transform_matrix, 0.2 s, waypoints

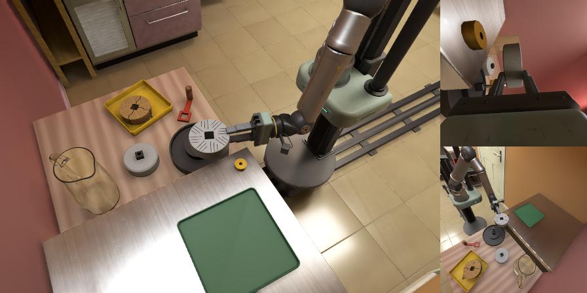R 588 151 195, 96 -29 -2, 2 0 100, 39. Base. Camera 858 595 944, -25 -48 -84, -88 48 0
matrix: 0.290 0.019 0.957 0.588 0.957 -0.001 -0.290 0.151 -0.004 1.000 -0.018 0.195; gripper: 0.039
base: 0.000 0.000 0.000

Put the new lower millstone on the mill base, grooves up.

matrix: 0.377 -0.002 0.926 0.592 0.926 0.004 -0.377 0.102 -0.003 1.000 0.003 0.197; gripper: 0.029
